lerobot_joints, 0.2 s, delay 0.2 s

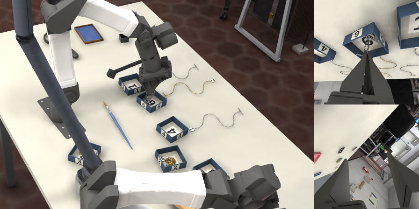R joints -28 -59 155 29 60 21, 279 -305 120, 86 11 -50, 22 80 55, 75. L joints 15 -6 127 38 82 -20, 331 216 50, 30 -23 -93, 61 80 0, 3. Camera -463 -737 1088, 50 56 -66, 80 -59 10
{"right_j1.pos": -27.9, "right_j2.pos": -59.0, "right_j3.pos": 154.7, "right_j4.pos": 29.1, "right_j5.pos": 60.1, "right_j6.pos": 20.6, "right_grip.pos": 100, "left_j1.pos": 15.5, "left_j2.pos": -5.7, "left_j3.pos": 126.6, "left_j4.pos": 38.2, "left_j5.pos": 82.0, "left_j6.pos": -20.4, "left_grip.pos": 4}

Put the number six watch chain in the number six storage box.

{"right_j1.pos": -27.9, "right_j2.pos": -59.0, "right_j3.pos": 154.7, "right_j4.pos": 29.1, "right_j5.pos": 60.1, "right_j6.pos": 20.6, "right_grip.pos": 100, "left_j1.pos": 15.4, "left_j2.pos": -3.7, "left_j3.pos": 131.3, "left_j4.pos": 30.7, "left_j5.pos": 82.0, "left_j6.pos": -20.5, "left_grip.pos": 32}
